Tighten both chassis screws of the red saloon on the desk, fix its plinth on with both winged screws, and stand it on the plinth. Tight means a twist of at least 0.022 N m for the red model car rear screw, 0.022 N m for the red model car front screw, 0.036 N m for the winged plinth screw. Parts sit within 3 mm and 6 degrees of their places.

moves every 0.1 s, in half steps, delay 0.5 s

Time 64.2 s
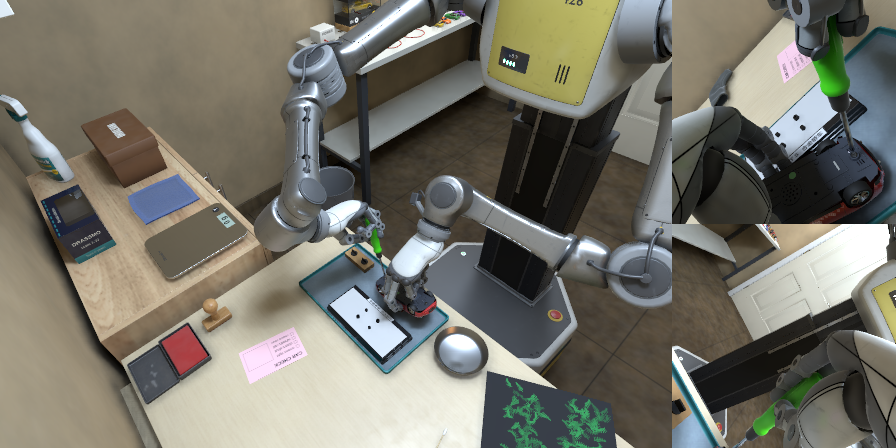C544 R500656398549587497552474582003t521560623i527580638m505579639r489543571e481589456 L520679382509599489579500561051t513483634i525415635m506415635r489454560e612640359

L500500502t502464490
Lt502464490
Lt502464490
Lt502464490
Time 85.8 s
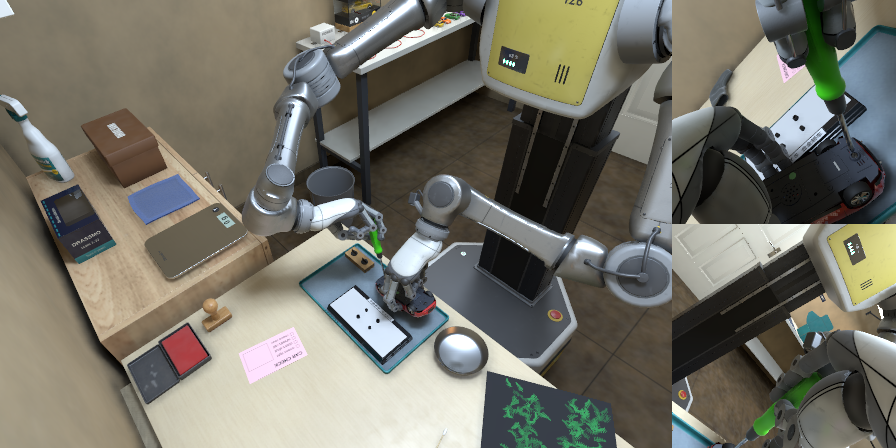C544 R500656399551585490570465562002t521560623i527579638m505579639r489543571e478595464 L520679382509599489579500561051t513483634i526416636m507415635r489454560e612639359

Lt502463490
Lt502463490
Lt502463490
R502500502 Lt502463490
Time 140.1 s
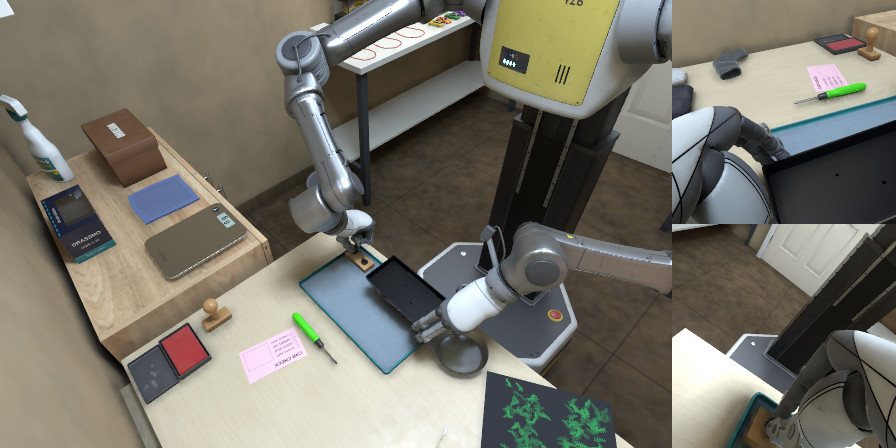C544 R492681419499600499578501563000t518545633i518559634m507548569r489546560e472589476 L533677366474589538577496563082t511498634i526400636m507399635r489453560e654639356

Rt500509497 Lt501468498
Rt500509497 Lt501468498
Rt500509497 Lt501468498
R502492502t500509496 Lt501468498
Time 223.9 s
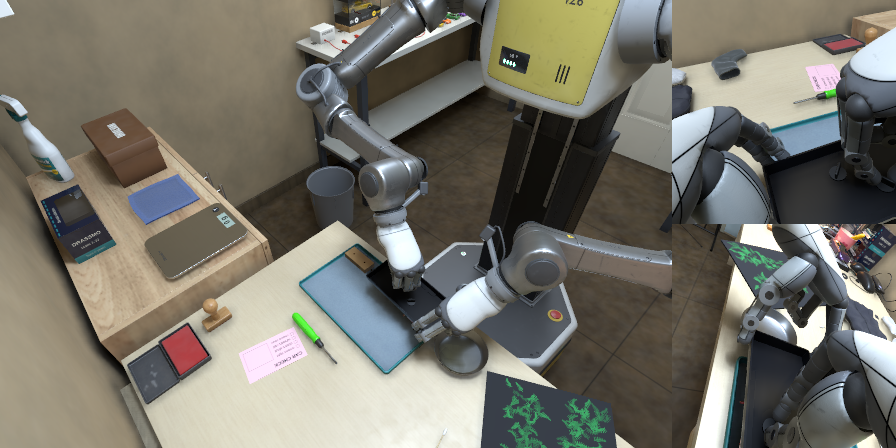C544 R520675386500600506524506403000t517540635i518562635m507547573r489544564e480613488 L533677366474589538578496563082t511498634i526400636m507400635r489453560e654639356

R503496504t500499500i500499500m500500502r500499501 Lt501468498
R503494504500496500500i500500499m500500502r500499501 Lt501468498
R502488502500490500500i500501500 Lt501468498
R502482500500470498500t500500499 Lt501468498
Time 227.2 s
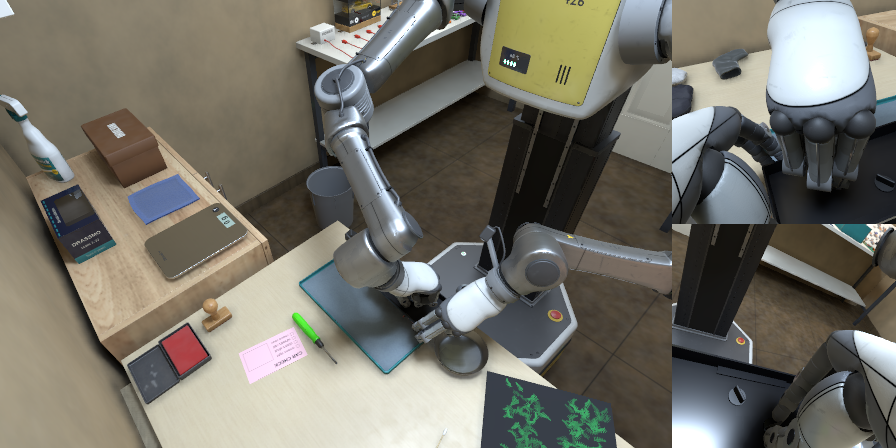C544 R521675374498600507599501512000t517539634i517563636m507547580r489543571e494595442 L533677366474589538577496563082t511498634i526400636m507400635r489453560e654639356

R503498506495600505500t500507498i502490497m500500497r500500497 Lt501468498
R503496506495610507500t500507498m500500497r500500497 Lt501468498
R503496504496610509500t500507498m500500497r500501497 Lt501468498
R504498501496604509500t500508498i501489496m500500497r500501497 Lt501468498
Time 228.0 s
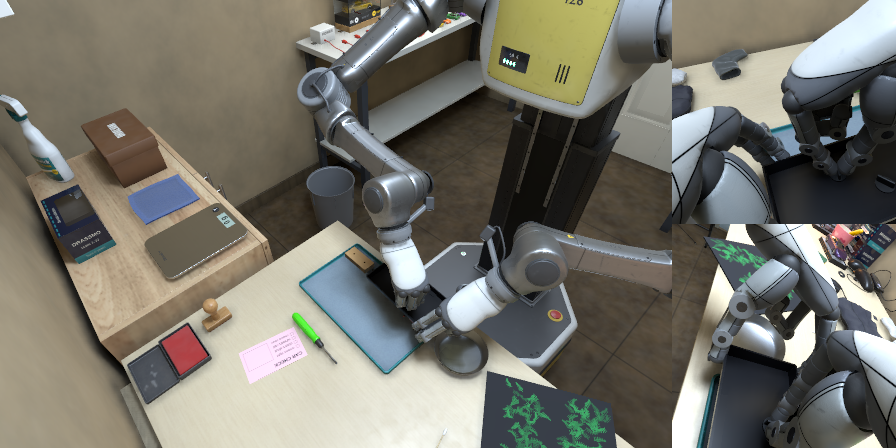C544 R520675375499600507505507400000t517543633i518558635m507547573r489544565e485617478 L533677366474589538578496563082t511498634i526400636m507400635r489453560e655639356

Rt501508497i502490497m500501499r500501499 Lt501468498
R502494502t500504499i501496499 Lt501468498
R502488502t500499500i500500499m500500501r500500501 Lt501468498
R502486502500488498500i500500499m500499501r500499501 Lt501468498
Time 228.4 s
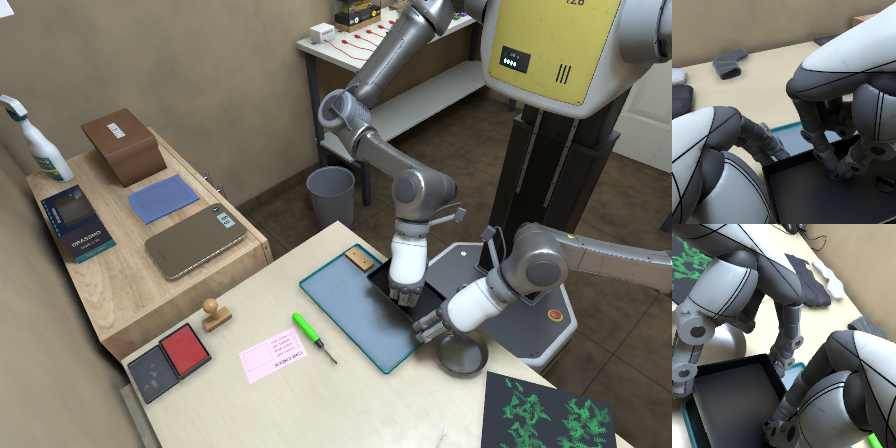C544 R520675375498600506473505404000t517543634i518557635m507547570r489545562e492626478 L533677366474589538578496563082t511498634i526400635m507400635r489453560e654639356

R500484502500470498500t500499500i500501500 Lt501468498
R498490502501442496500t499496500i499505500m500500502r500499503 Lt501468498
R498496502503414493500t499493500i499508500m500500502r500499506 Lt501468498
R500498500503398493500t499491500i499509500m500500507r500499506 Lt501468498
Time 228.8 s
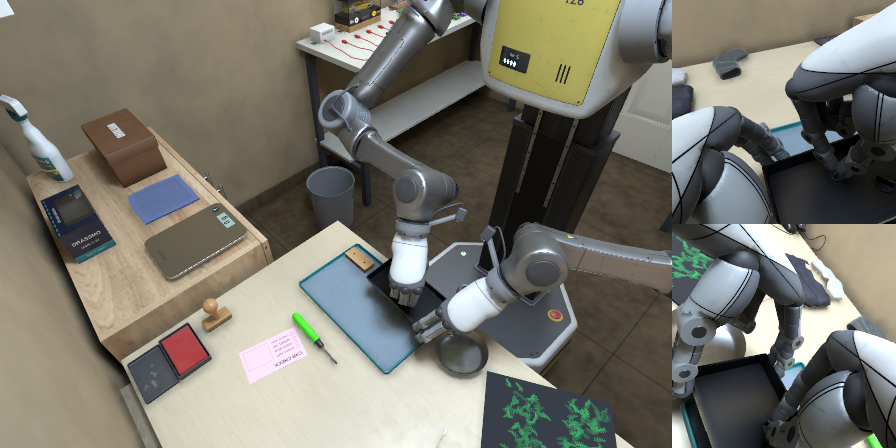C544 R521674375498600506473505404000t517543634i518558636m507548569r489546561e492625478 L533677366474589538578496563082t511498634i526400635m507400635r489453560e654639356

R498496500501396492500t499494501i499507501r500499506 Lt501468498
R498496500501398492500 Lt501468498
R496496501501402492500m500500502r500500503e497424427 Lt501468498
R500496500502400491500m499500502 Lt501468498
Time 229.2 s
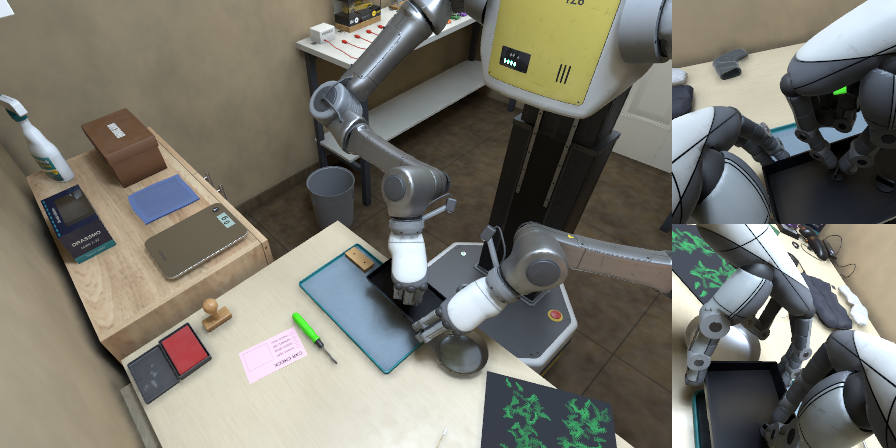C544 R521673375498600506502506400000t517540634i518560635m507547571r489545563e487620478 L533677366474589538577496563082t511498634i526400635m507400635r489453560e654639356

R504494501502396491500m499500502 Lt501468498
R506494501502392491500m500500502 Lt501468498
R504496501504392491500 Lt501468498
R505500503504390491500 Lt501468498
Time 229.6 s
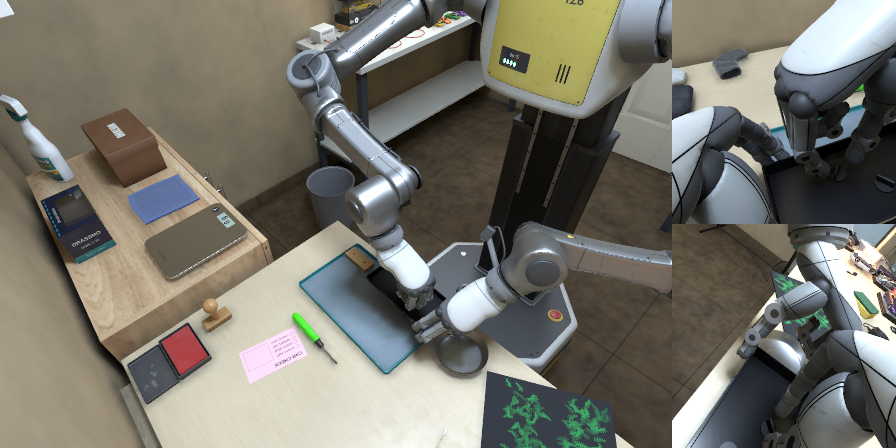C544 R521673375497600506569506428008t516533634i517568636m507547577r489543570e477597470 L533677366474589538577496563082t511498634i526400635m507400635r489453560e654639356

R505504503503390493500e598494392 Lt501468498
R503506504503398495500 Lt501468498
R501506506504416497500 Lt501468498
R501506506504440497500 Lt501468498
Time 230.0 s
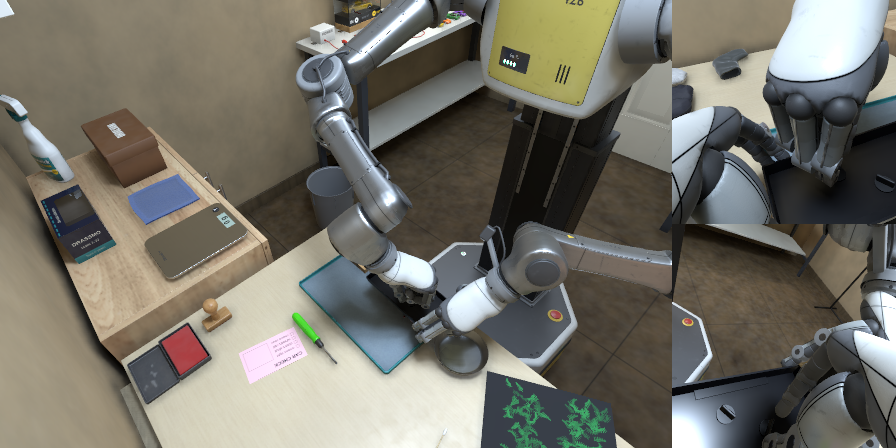C544 R521673374499600506600501502008t516533635i517568636m507547580r489544571e488594449 L533677366474589538577496563082t511498634i526400635m507400635r489453560e654639356

R501502506502470500500 Lt501468498
R501498504 Lt501468498
Lt501468498
Lt501468498
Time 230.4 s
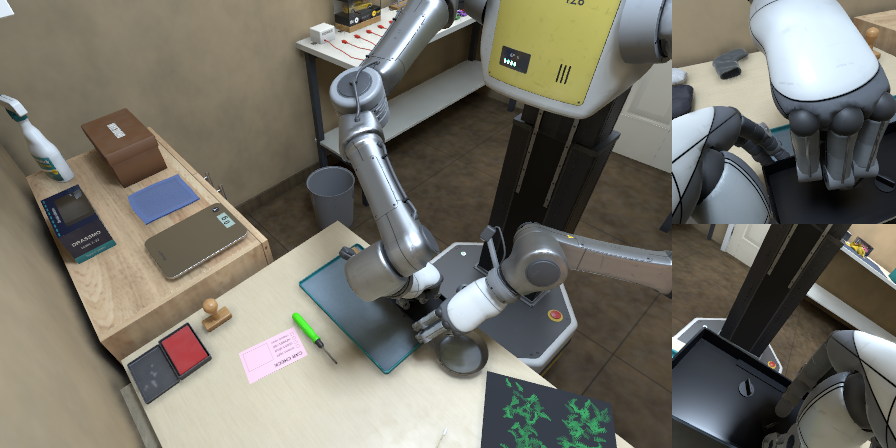C544 R521674374500600506579496561008t516533635i517568636m507547580r489544571e501594435 L533677366474589538578496563082t511498634i526400635m507400635r489453560e654639356

R501500504500508502500t500504500i500496500 Lt501468498
R501502504500526502500t501506500i501494500 Lt501468498
R499502504499556504500i501494500e457502532 Lt501468498
R497500505497588507500t501505500i501494500 Lt501468498
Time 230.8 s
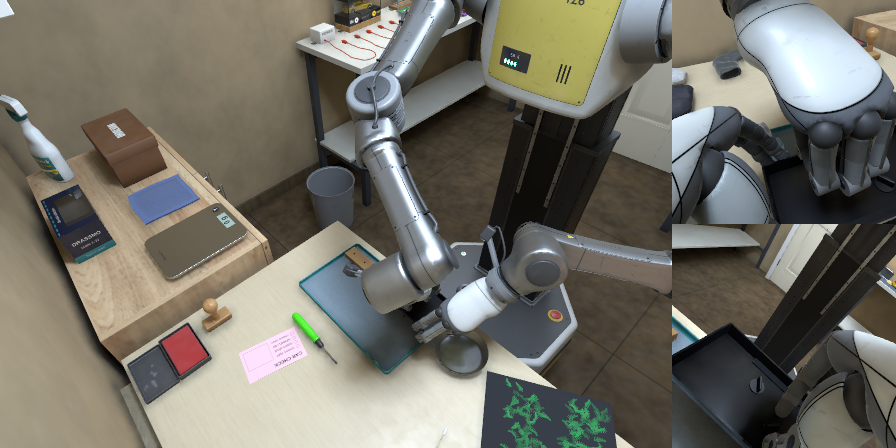C544 R521674374499600507566495575008t516533635i517568636m507547580r489544571e509594429 L533677366474589538577496563082t511498634i526400635m507400635r489453560e654639356

R497498505497612507500t501505500i500497500 Lt501468498
R497498505497622507500t501505500i500499499e404508607 Lt501468498
R497498505497620507500t500503499i501494498 Lt501468498i499515501
R499498504495616507500t501506497i502489496m500500498r500500498 Lt501468498
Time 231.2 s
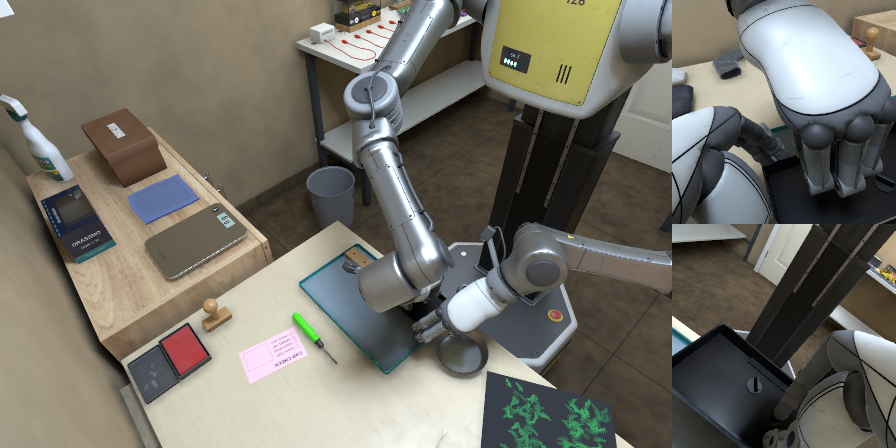C544 R522675374499600507579497561001t516538635i517563636m507547580r489544571e505595432 L533677366474589538577496563082t511498634i526400635m507400635r489453560e654639356

R499498504495612505500t500509496i502485495m500500496r500500497 Lt501468498
R501498506495606505500t500508497r500500497e463514584 Lt500469498i499516500
R501498506495600505500t500507497m500500497r500500497e489558581 Lt500469498
R503498506495602505500t500507498m500500497r500500497 Lt500469498
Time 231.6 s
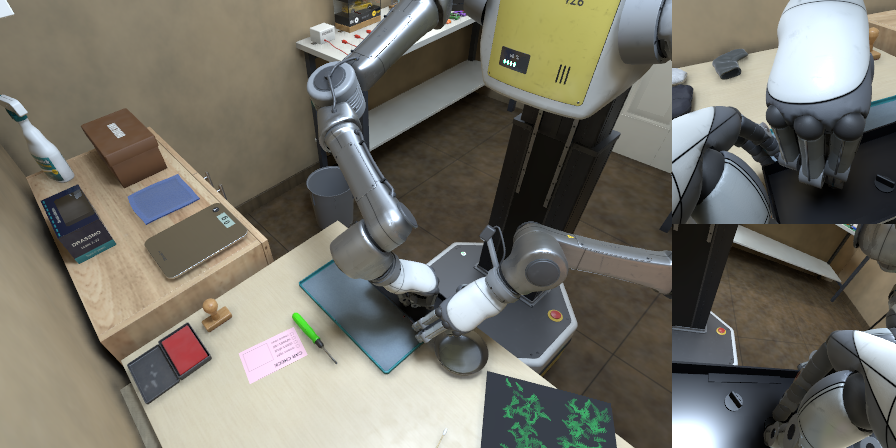C544 R521675375497600508599504484000t517542635i517563636m507547580r489544571e486595452 L533677366474589538577496563082t511498634i526400636m507400635r489453560e654639356

R503498504495610507500t500507497m500500497r500500497 Lt501468498
R503496504494610509500t500507498i502490497m500500497r500501497 Lt501468498
R503496504494606509500t500508497m500500497r500501497 Lt501468498
R502496502495576507500t500508497m500500497r500501497 Lt501468498
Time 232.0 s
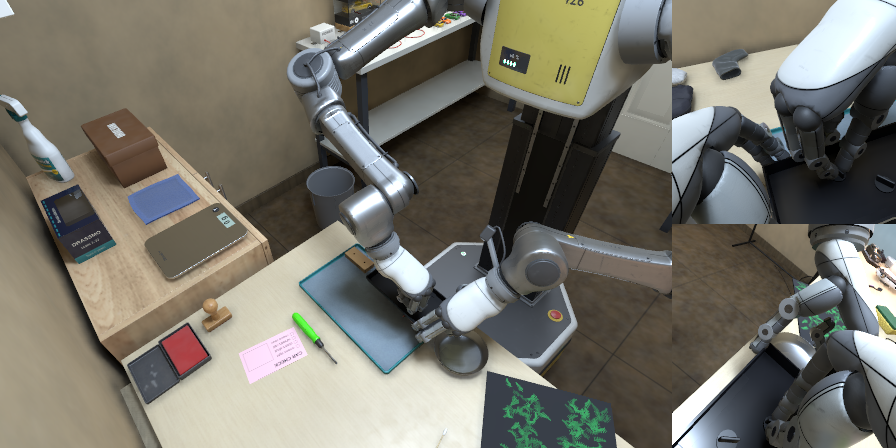C544 R520675375498600508567507426000t517544633i518559635m507547576r489544568e478595465 L533677366474589538577496563082t511498634i526400636m507400635r489453560e654639356

R502496502499538504500t500509497m500500497r500501497 Lt501468498
Rt500509497i501490496m500501497 Lt501468498
Rt500509497r500501498 Lt501468498
Rt500509497r500501499 Lt501468498
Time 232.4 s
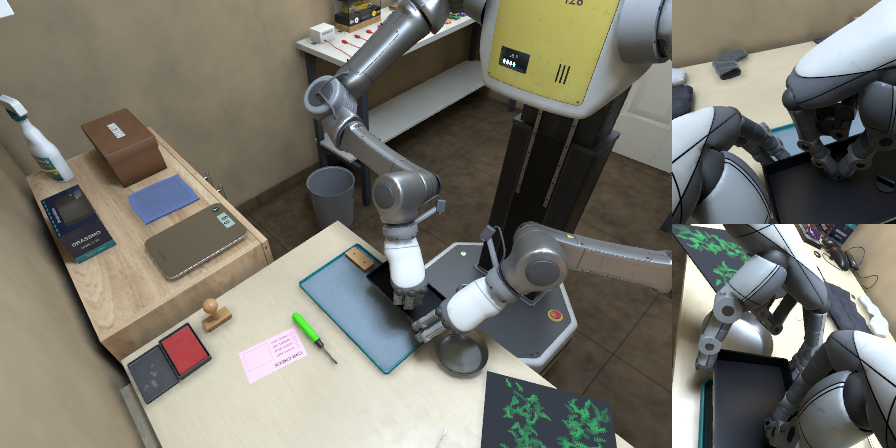C544 R520675375499600506489506401000t517543633i518558635m507547572r489545564e488622479 L533677366474589538578496563082t511498634i526400635m507400635r489453560e654639356

Rt500509497m500501499 Lt501468498
Rt500509497 Lt501468498
R502496502t500509497 Lt501468498
Rt500509497 Lt501468498
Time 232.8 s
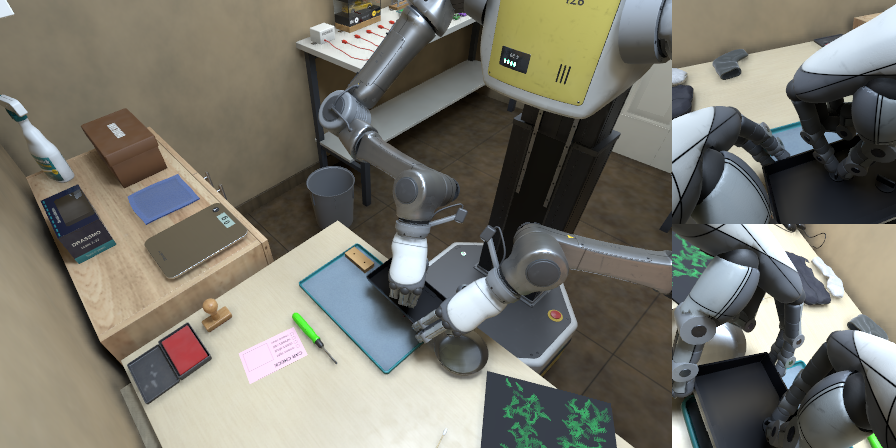C544 R521675375498600506472506404000t517543633i518558635m507548568r489546561e492626478 L533677366474589538578496563082t511498634i526400635m507400635r489453560e654639356

R502496502t500509497 Lt501468498
Rt500509497 Lt501468498
Rt500509497 Lt501468498
Rt500506498i501493498 Lt501468498
R502490502t500502499i500498499 Lt501468498
R502486502498496500500t500499500i500501500 Lt501468498
R502484500500480498500 Lt501468498
R498488502502460498500t499497501i499504501m500500501r500499501 Lt501468498
R498492500501430496500t499493501i499507501m500498504r500498505 Lt501468498
R498498502501406494500t499491500i499509500m500496506r500499506 Lt501468498
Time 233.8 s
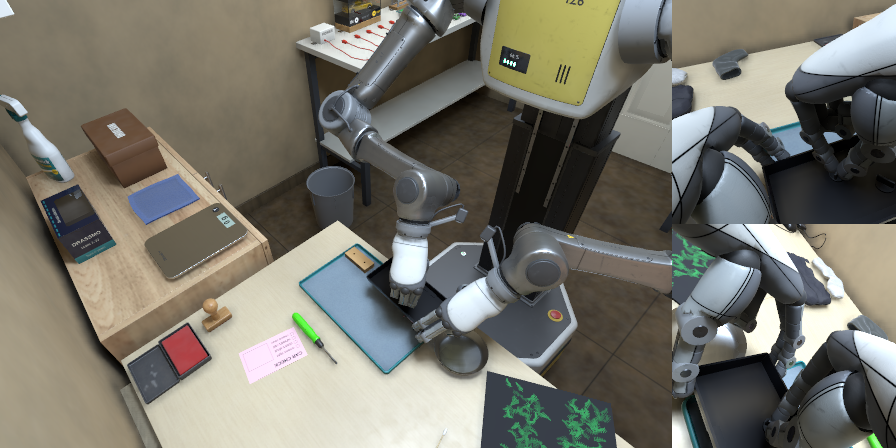C544 R521675375498600506472505404000t517543634i518558635m507549568r489546560e493626478 L533677366474589538578496563082t511498634i526400635m507400635r489453560e655639356

R498498502502396491500t499493500i499508500m500499505r500499506 Lt501468498
R498498502502396491500t499496500m500500503r500499506 Lt501468498
R496496501502400491500m500500502r500499505e481398428 Lt501468498
R496496499502402491500m499500502 Lt501468498
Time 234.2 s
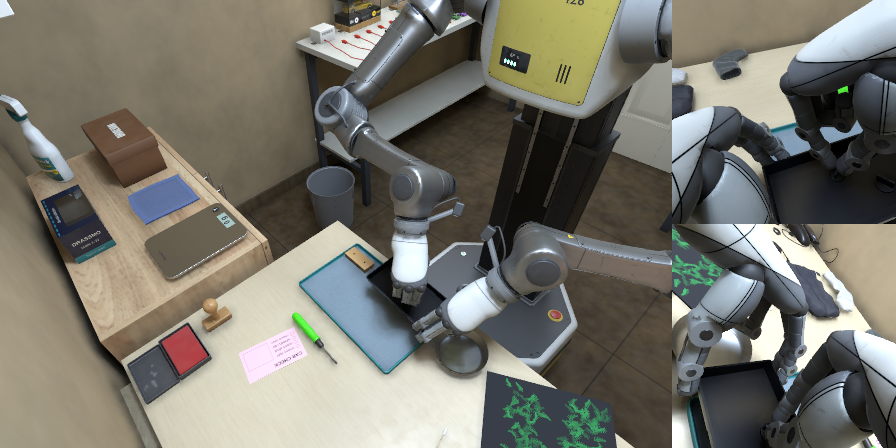C544 R521673375498600506486506401000t517542633i518559635m507549568r489546560e489622478 L533677366474589538577496563082t511498634i526400635m507400635r489453560e654639356

R502494500502398491500t500499500m499500502 Lt501468498
R506494501502394489500m500500502 Lt501468498
R505496503502392489500m500500502 Lt501468498
R505498503504392491500m500500502 Lt501468498
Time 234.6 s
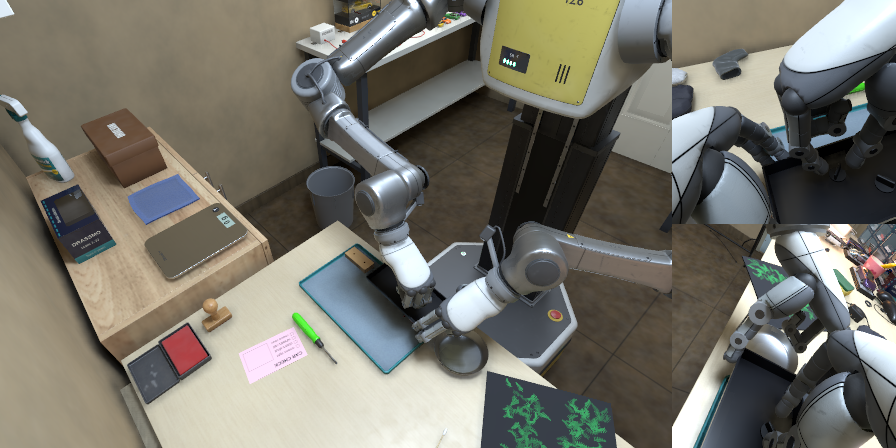C544 R521673375497600507553507416007t516534634i517568635m507547574r489544568e478601472 L533677366474589538577496563082t511498634i526400635m507400635r489453560e654639356

R505500503505390493500m500500502 Lt501468498
R505502503503392493500m500500502e599494396 Lt501468498
R503506506503406495500m500501502 Lt501468498
R501508506504424497500 Lt501468498
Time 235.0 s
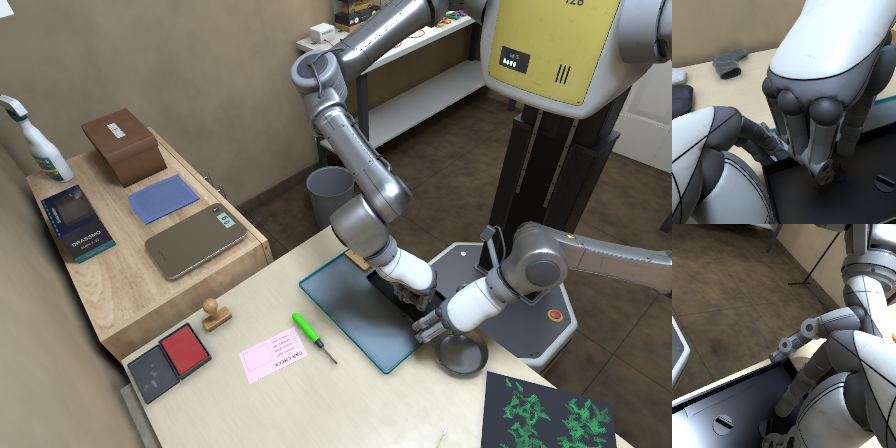C544 R521673374498600506596504472008t516533634i516569636m507547576r489544571e482594456 L533677366474589538577496563082t511498634i526400635m507400635r489453560e654639356

R501506506504452499500 Lt501468498
Lt501468498
R499498504500494502500 Lt501468498
Lt501468498
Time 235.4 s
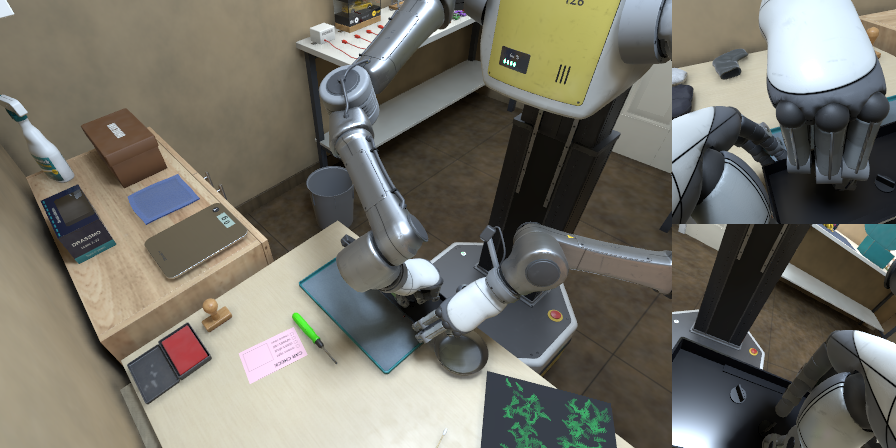C544 R522673374500600506589497546008t516533634i516569636m507546579r489544571e499594437 L533677366474589538577496563082t511498634i526400635m507400635r489453560e654639356

Lt501468498
R501498504 Lt501468498
Lt501468498
Lt501468498
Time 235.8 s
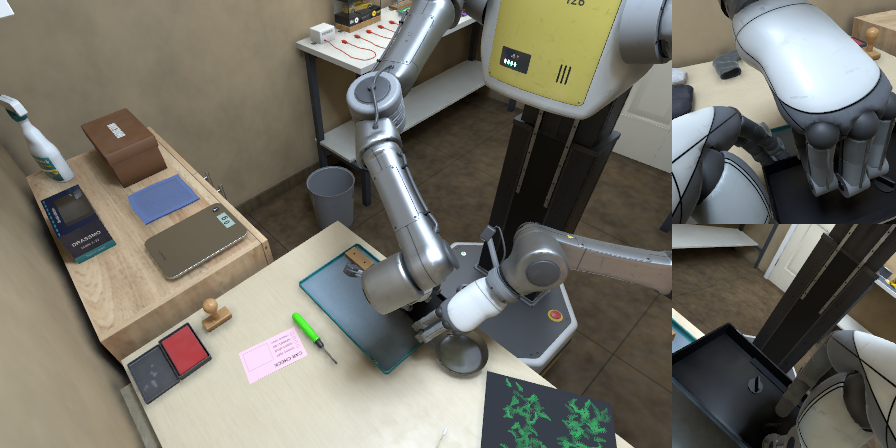C544 R522674374499600507566495575009t516533634i516569636m507547580r489544571e509594429 L533677366474589538577496563082t511498634i526400635m507400635r489453560e654639356

R499500506 Lt501468498
Lt501468498
Lt501468498
Lt501468498
Lt501468498
R501498504500508500500t500502500i500497500 Lt501468498
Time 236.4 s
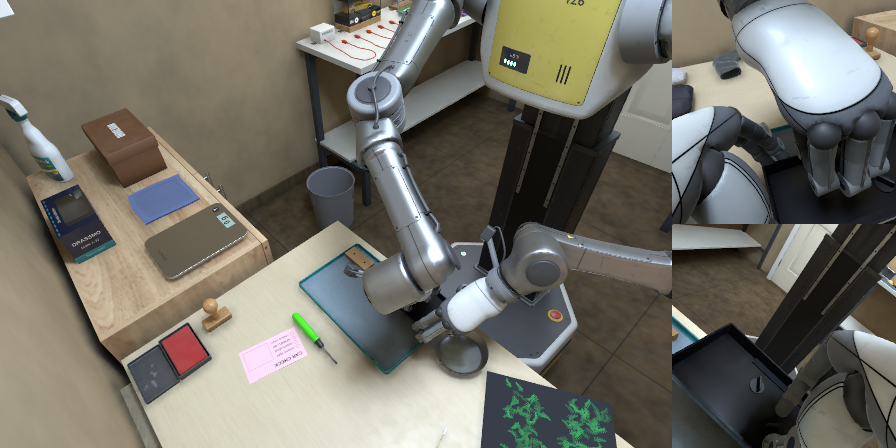C544 R522674374499600507565495576009t516533634i516569636m507547580r489544571e509594429 L533677366474589538577496563082t511498634i526400635m507400635r489453560e654639356

R500498502500526502500t501504500i501494500 Lt501468498
R498500502498554502500e462500527 Lt501468498
R498500502497586505500t501503501i501494500 Lt501468498
R497498505497610507500t500503501i500494500 Lt501468498
R497498505497620507500t501504500i500499499e404510607 Lt501468498
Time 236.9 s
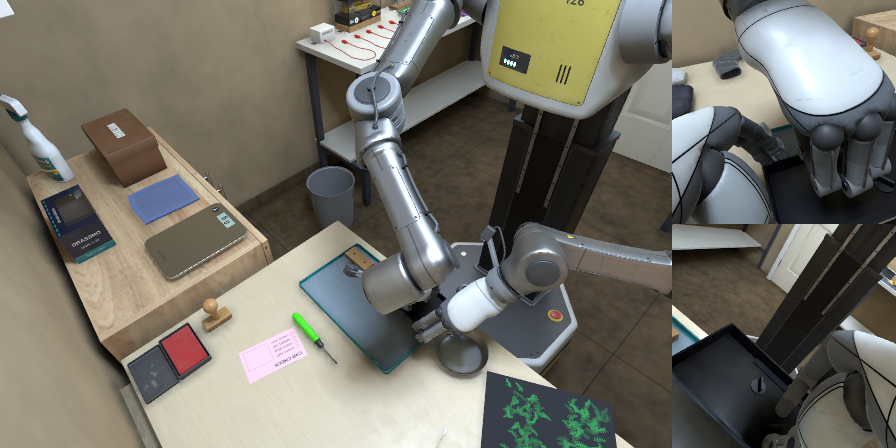C544 R521675375499600507565495576009t516533634i516569636m507547580r489544571e509594429 L533677366474589538577496563082t511498634i526400635m507400635r489453560e654639356

R497498505497620507500t501506500i500500499 Lt501468498
R499498504497614507500t501506500 Lt501468498
R499498504495608505500t501505500e443490586 Lt502468498
R501498504495602505500t500502499i500496499e460506581 Lt502468498
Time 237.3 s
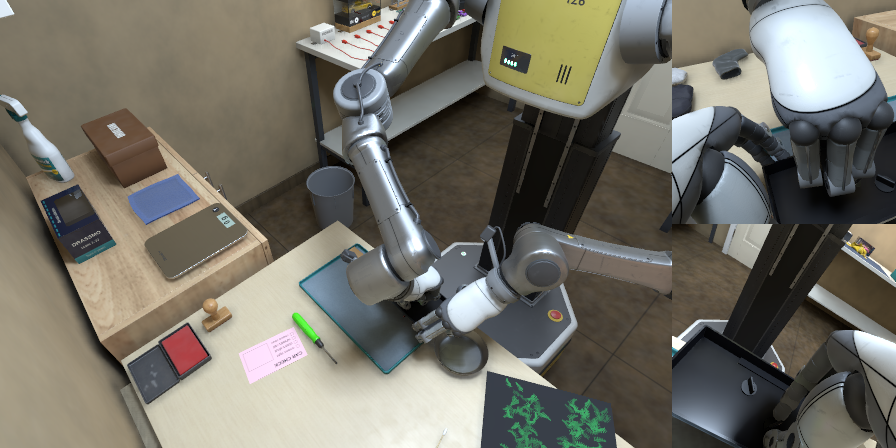C544 R521675374499600507592499538002t516537634i517563636m507547580r489544571e495596441 L533677366474589538577496563082t511498634i526400635m507400635r489453560e654639356

R503498506495596505500t500506497i501491497m500500498r500500498e484550578 Lt502468498
R505498505495598505500t501509496i502488496m500500496r500500497 Lt502468498
R505498503495606505500t501509496i502490497r500500497 Lt502468498
R503496504495612507500t500509496m500500497r500500497 Lt502468498
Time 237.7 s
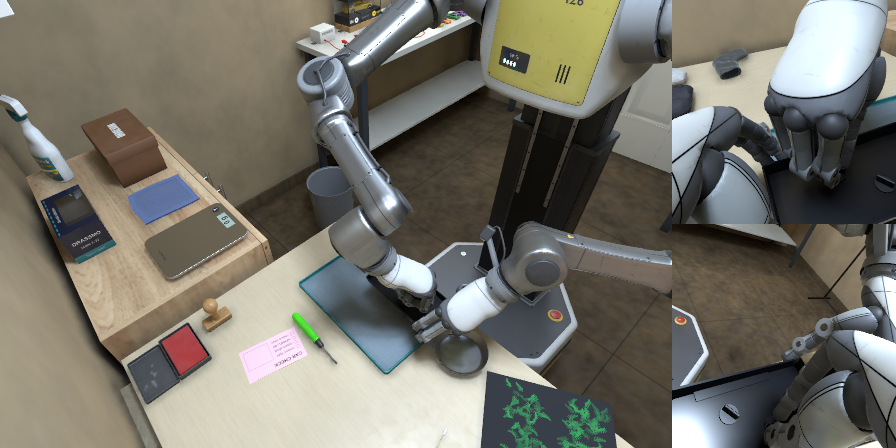C544 R521675375498600508590505458000t517542635i517563636m507547580r489544571e480594461 L533677366474589538577496563082t511498634i526400635m507400635r489453560e654639356

R502496502496608509500t500509496m500500497r500500497 Lt502468498
R502496502496588509500t501509497m500500497r500500497 Lt502468498
R502496502497550505500t501509497m500500497r500501497 Lt502468498
R502496502t501509497m500500497r500501497 Lt502469498
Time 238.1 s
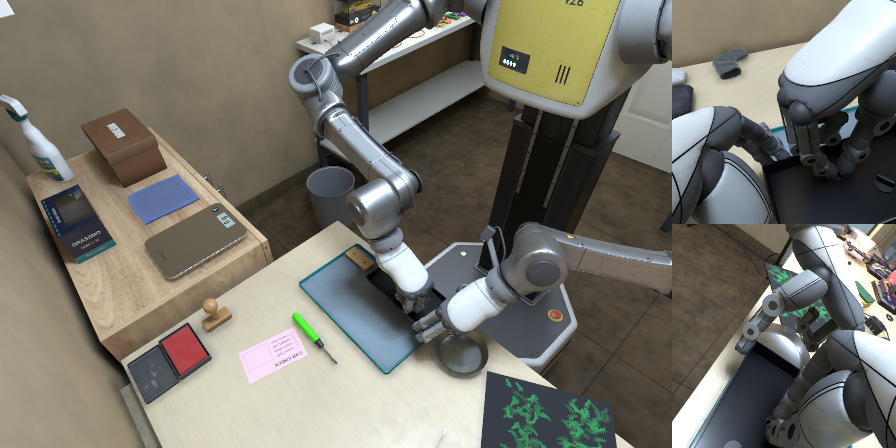C544 R520675375499600508541507409000t518544634i518560635m507548577r489544569e480608476 L533677366474589538577496563082t511498634i526400635m507400635r489453560e654639356

Lt502469498
Rt501509497m500500497r500501497 Lt502468498
R502494502t500506498i500495498m500500499r500500499 Lt502468498
R502490500t500501500i500499500m500500501r500500501 Lt502468498
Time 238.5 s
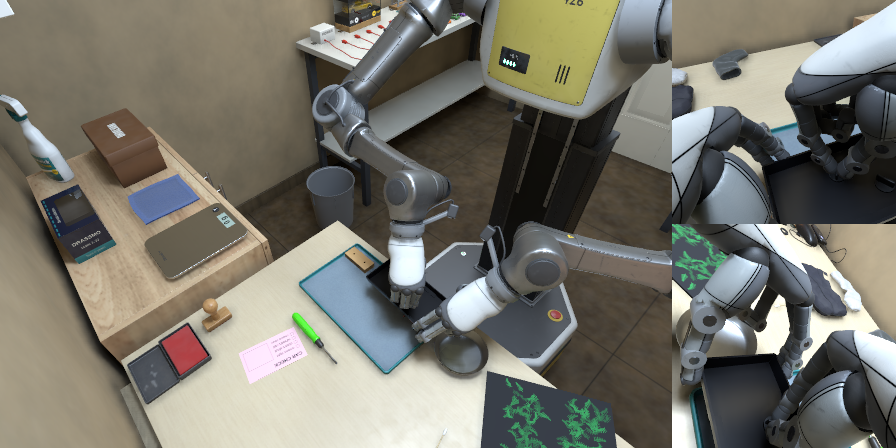C544 R521675375499600506479506402000t518544633i518559635m507548574r489544565e490624478 L533677366474589538577496563082t511498634i526400635m507400635r489453560e654639356

R502486500500494500500t500499500i500501500 Lt502468498
R502484502500478500500 Lt502469498
R500488502500454498500t500497500i500503500m500500501r500499501 Lt502469498
R498494502501424496500t499493500i499507500m500499504r500499504 Lt502469498
